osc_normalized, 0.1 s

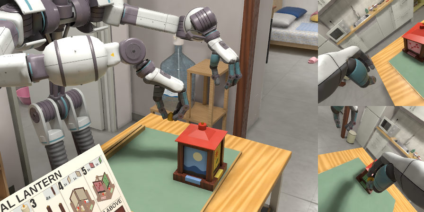R 715 -133 209, 2 2 -100, 85 52 3, 14, tips 21 39 153, 33 73 154, 9 75 154. L 741 180 231, -1 0 -100, -100 0 1, 26, tips 21 -35 153, 33 -81 155, 9 -81 154. Base. Camera 1347 -1025 734, -55 72 -41, 80 60 -1

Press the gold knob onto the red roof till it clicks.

[0.137, 0.008, 0.049, -0.003, 0.003, -0.084, 1.00, 0.000, 0.000, 0.000, 0.000, 0.000, 0.000, 0.000, 0.000, 0.000, 0.000, 0.000, 0.000, 0.000, 0.000, 0.000, 0.56, 0.000, 0.000, 0.000, 0.000, 0.000, 0.000, 0.000, 0.000, 0.000, 0.000, 0.000, 0.000]
